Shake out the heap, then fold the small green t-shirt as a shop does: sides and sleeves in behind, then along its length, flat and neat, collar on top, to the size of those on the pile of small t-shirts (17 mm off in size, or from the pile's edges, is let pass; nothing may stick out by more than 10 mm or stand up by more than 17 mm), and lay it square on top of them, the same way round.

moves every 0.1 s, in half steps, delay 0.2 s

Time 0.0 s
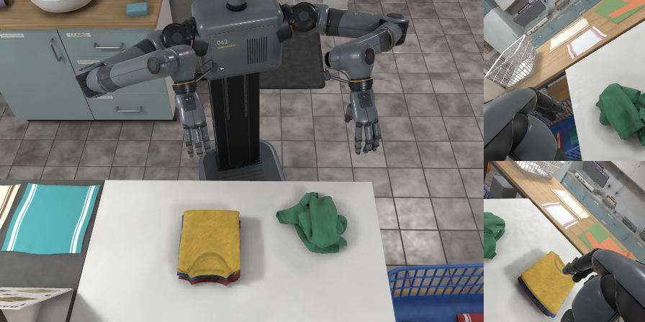C553 R462749464500600501522501402096t517487622i529606624m506607625r482607621e380740512 L572756468500600500478500598096t517513622i529394624m506393625r482393621e614739565

hold
B500500503
B501500511
B502500523
R503500499 B503500535
L506502501 B504500545
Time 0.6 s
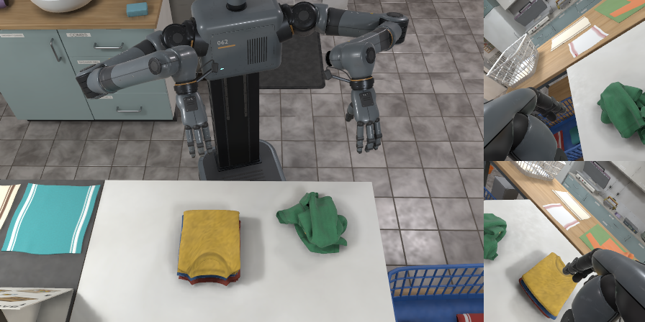C553 R464749463500600500524500403096t517487622i529606624m506607625r482607621e380740511 L574756470500600500476500597096t517513622i529394623m506393625r482393621e614739566

R504500500 B504500554
B505500562
R501498503 L501498503 B506500568
R502498501 B506500573
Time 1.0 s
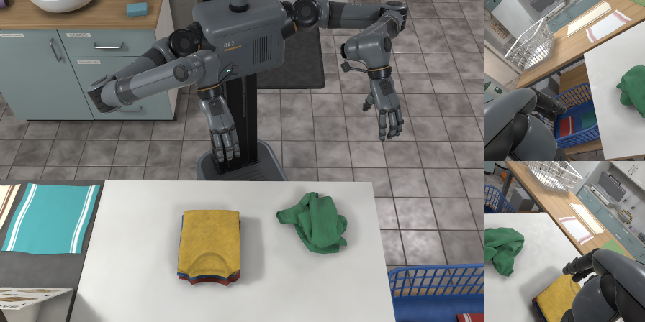C553 R483749460500600501538501407096t517487622i529606624m506607625r482607621e392740496 L592756482500600500462500593096t517513622i529394623m506393625r482393621e616738582

B506501577
R502500501 B506501579
B507501579
B507501578
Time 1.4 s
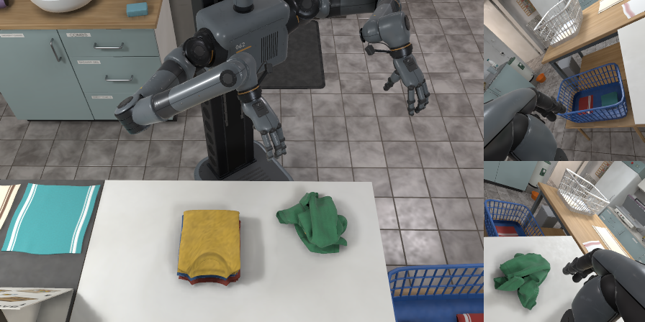C553 R514749460500600501557501418096t517487622i529606624m506607625r482607621e416740476 L614756506500600500443500582096t517513622i529394623m506393625r482393621e616738608

B506501576
B506501571
B505500564
B505500556
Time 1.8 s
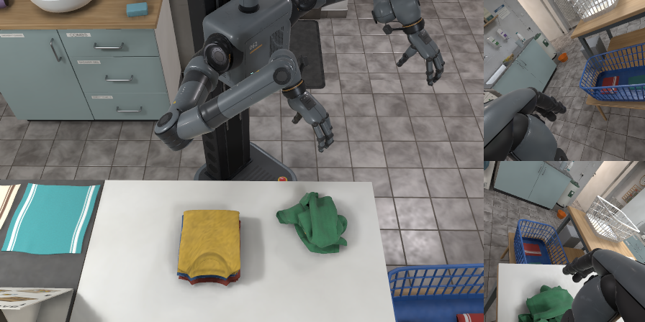C553 R544749468499600500575501433096t517487622i529606624m506607625r482607621e446740460 L632756536500600500425500566096t517513622i529394623m506393625r482393621e610738636

B504500548
R496500498 B503500538
L497500496 B502500527
B502500516
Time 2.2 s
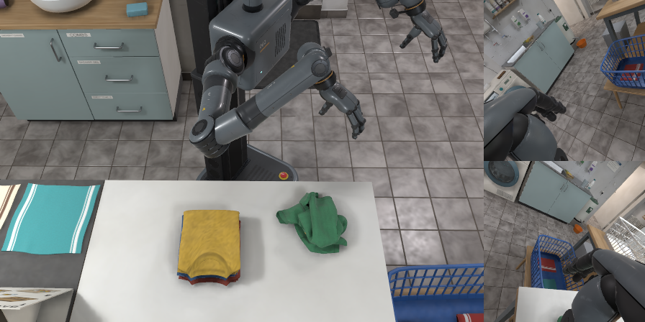C553 R564749478499600500585501447096t517487622i529606623m506607625r482607621e471740454 L639756559500600500415500553096t517513622i529394624m506393625r482393621e600738655

R496500498 L497498496 B502500507
B510500501
B524500499
B539500499
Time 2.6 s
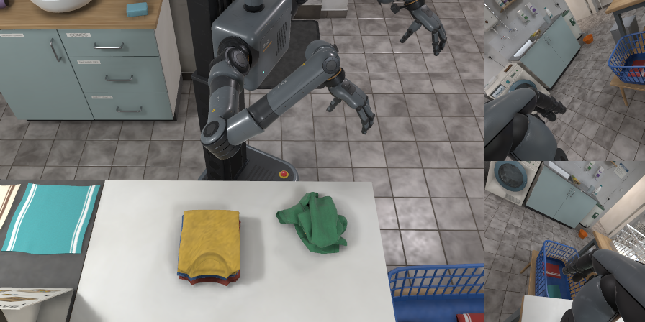C553 R569749480499600500587501450096t517487622i529606623m506607625r482607621e478740452 L641756565500600500413500550096t517513622i529394624m506393625r482393621e597738661

B549500500
B553500500
B551500500
B543500500
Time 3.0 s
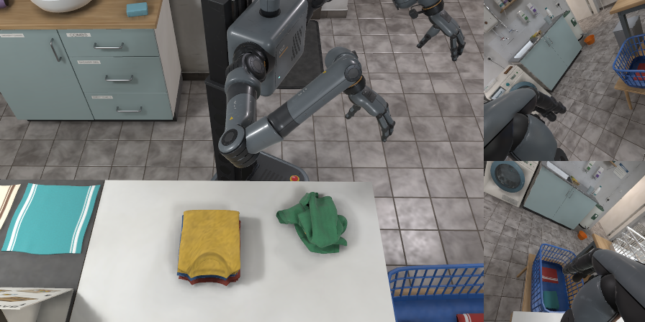C553 R585749471500600500587500450096t517487622i529606623m506607625r482607621e491740445 L657756556500600500413500549096t517513622i529394623m506393625r482393621e610738653

B529500500
B513500500
B503500496
B500500489
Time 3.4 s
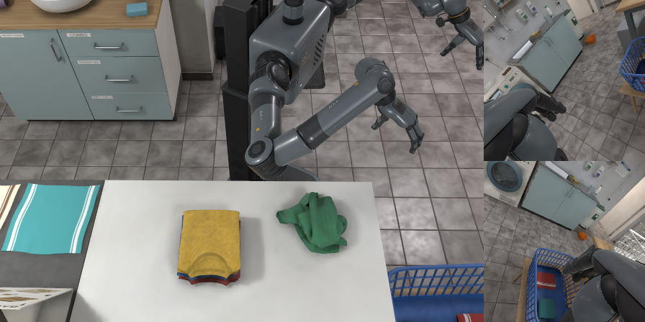C553 R600749463499600501587501450096t517487622i529606623m506607625r482607621e507740436 L671756547499600500413499550096t517513622i529394623m506393625r482393621e626739644

B501500478
R500502496 L503502495 B502500468
B503500459
B504500451
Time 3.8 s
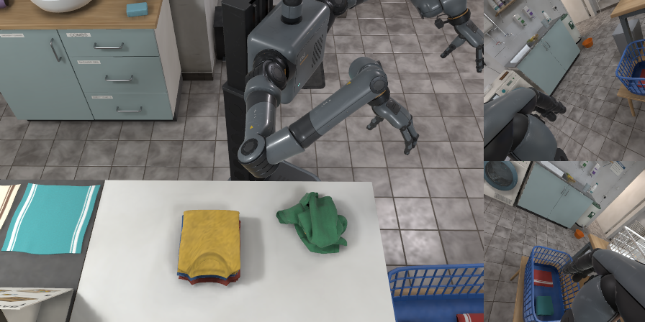C553 R594748461500600500585500447096t517487622i529606623m506607625r482607621e504740436 L670755542500600499415500553096t517513622i529394623m506393625r482393621e630738640

L496498500 B505500444
R496498500 L496498500 B505500438
B505500433
B506500428
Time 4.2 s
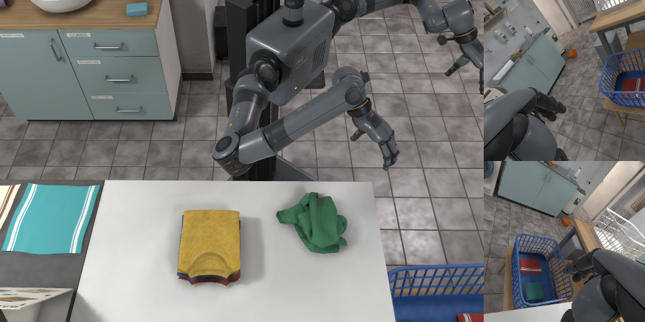C553 R579749449499600500575501434096t517487622i529606623m506607625r482607621e487740438 L666756518500600500424500566096t517513622i529394623m506393625r482393621e641739623

B507500423
L498500499 B507500420
B507500418
B507500417
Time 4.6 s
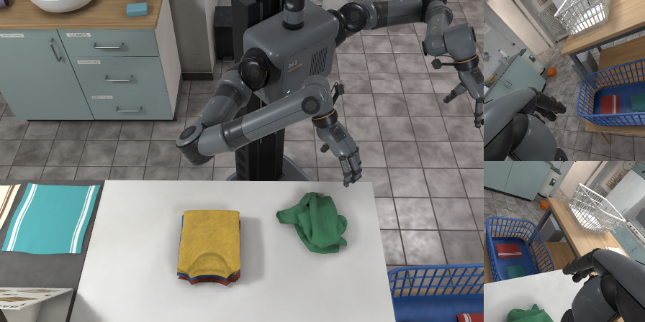C553 R554749437500600500559501419096t517487622i529606623m506607625r482607621e462740447 L654756485500600500441500581096t517513622i529394623m506393625r482393621e652739594

B506499418
B506499420
B507499423
B507500426
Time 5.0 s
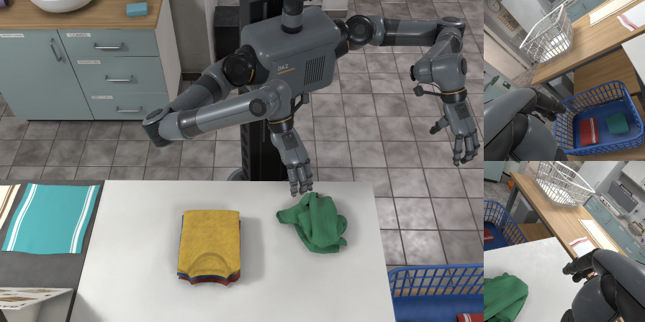C553 R523749431500600501538501407096t517487622i529606623m506607625r482607621e437740463 L632756453500600500462500593096t517513622i529394623m506393625r482393621e657739560

B506500431
B505500438
L501498503 B505500444
B504500452
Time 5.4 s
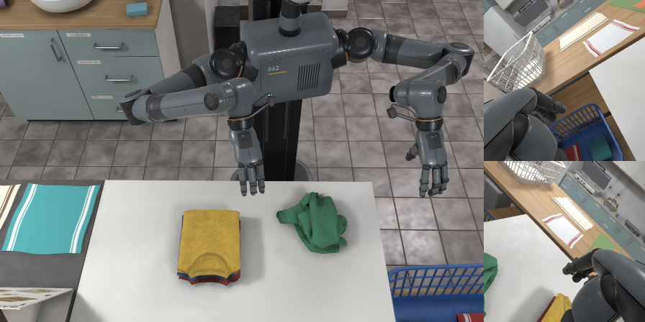C553 R496749432500600501517501401096t517487622i529606623m506607625r482607621e418740483 L607756430500600500483500599096t517513622i529394623m506393625r482393621e654739528

B503500460
B503500469
R504498500 L504500502 B502500478
B501500487
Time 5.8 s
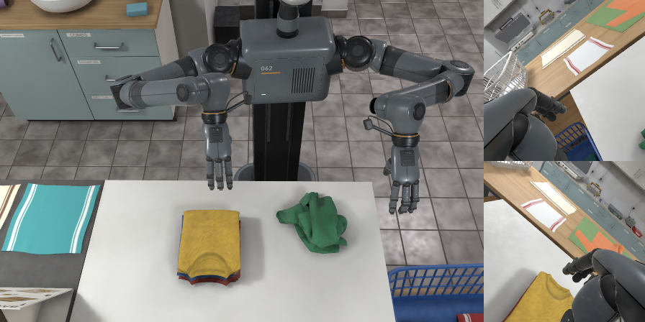C553 R479749436500600501503501400096t517487622i529606623m506607625r482607621e408740498 L588756419500600500497500600096t517513622i529394623m506393625r482393621e648739507

L504500502
hold
hold
hold
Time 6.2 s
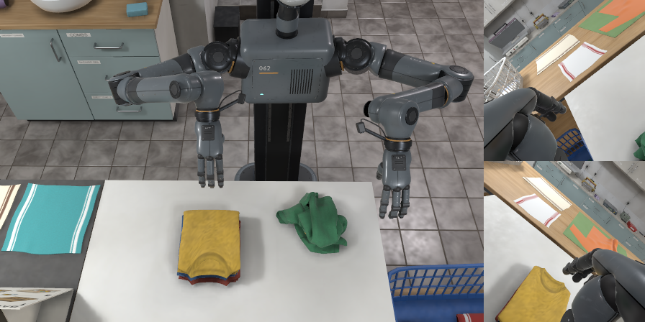C553 R475749437500600501499501400096t517487622i529606623m506607625r482607621e406740503 L584756416500600500500500600096t517513622i529394623m506393625r482393621e646739501

hold
hold
hold
Re499496502 Le502496501
R500502500 L500502500
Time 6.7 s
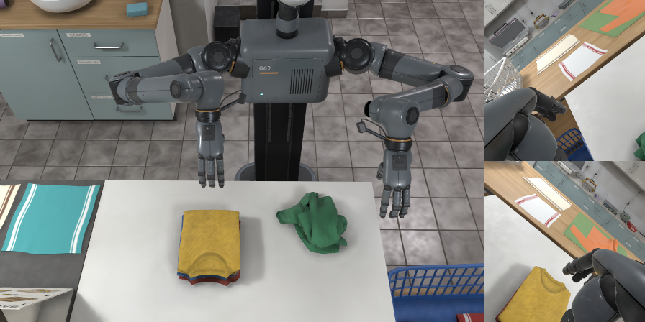C553 R475749437500600501500501400096t517487622i529606623m506607625r482607621e406740502 L584756416500600500500500600096t517513622i529394623m506393625r482393621e646739501

Re495488509 Le502486505
Re494482511 Le503480506
Re493478512 Le503476506
Re495476513 Le504476509
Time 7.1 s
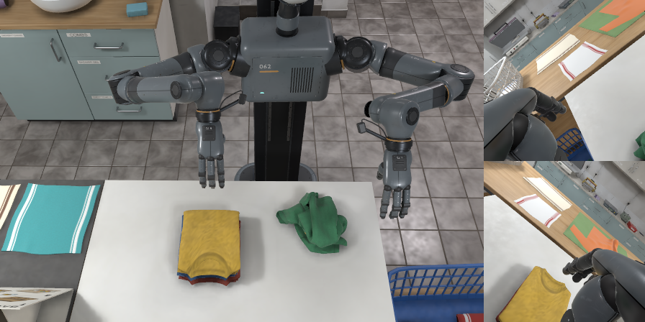C553 R475749437500600501500501400096t517487622i529606623m506607625r482607621e406738503 L584756416500600500500500600096t517513622i529394623m506393625r482393621e646737502

Re495474513 Le503476506
R499502502e494472515 L500502500e502474505
R499502502e494472515 Le503474506
Re496476512 Le502476505
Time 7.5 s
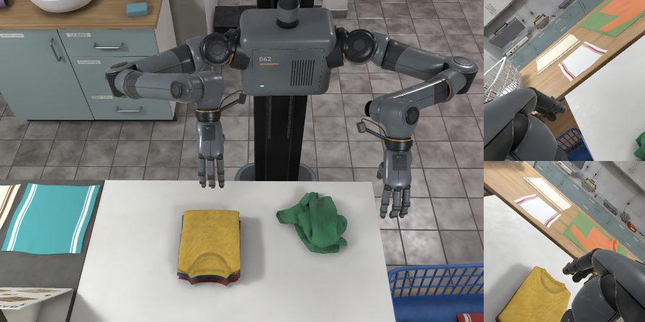C553 R475749437500600500500500400096t517487622i529606623m506607625r482607621e405733506 L584756417500600500500500600096t517513622i529394623m506393625r482393621e647732504

R502498501e497474510 Le503474506
Re497472510 Le502474505
Re496472512 Le502474505
Re496470512 L502500501e502474505
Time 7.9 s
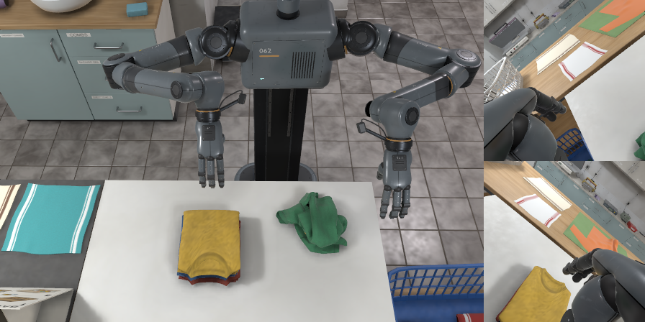C553 R475749437500600500499500400096t517487622i529606623m506607625r482607621e404727508 L584756417500600500500500600096t517513622i529394623m506393625r482393621e648726505

Re497474510 Le502476505
Re497476510 Le500478504
R500498500e498478508 Le499480502
Re499482506 L501500498e499484502
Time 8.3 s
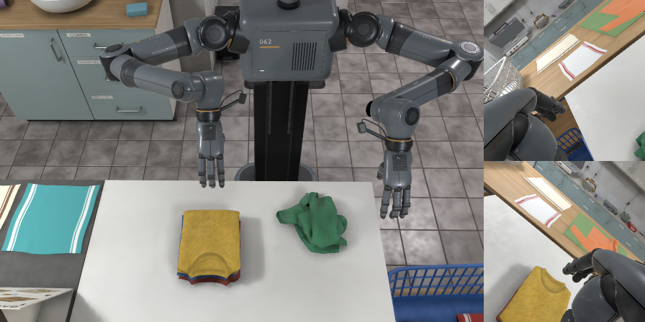C553 R475749437500600501499501400096t517487622i529606623m506607625r482607621e403721510 L584756417500600500500500600096t517513622i529394623m506393625r482393621e648721506

Le498492499
L500498500
hold
hold
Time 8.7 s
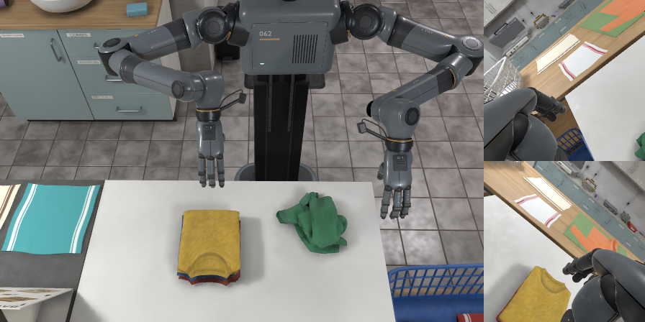C553 R475749437500600500499500400096t517487622i529606623m506607625r482607621e403717512 L584756416500600500500500600096t517513622i529394623m506393625r482393621e648717507

hold
L494508508497502501500t500497501i500503501m500503500r500503500
L488518518496504500500t500492502i499508501m500509500r501509500
L481528526493506501500t500489501i499511501m500512500r501512500
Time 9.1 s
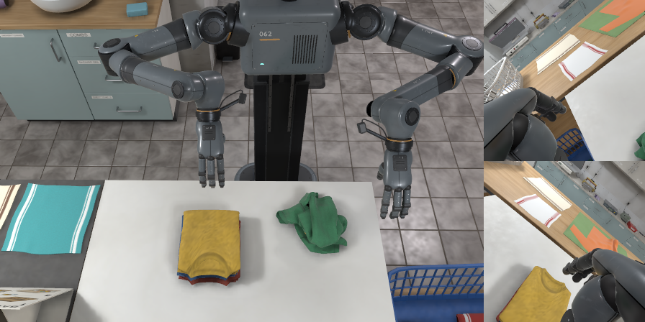C553 R475749437500600500499500400096t517487622i529606623m506607625r482607621e403717512 L584756416499600500500500600096t517513622i529394623m506393625r482393621e648717507

L479536532490510502500t500489501i499512500m500512500r501512500
L473542538488512501500t500488500i499511500m500512500r501512500
L470548543487512502500t500489500i499512500m500512500r501512500
L468552544486512504500t500489500i500505500m500511500r501511500
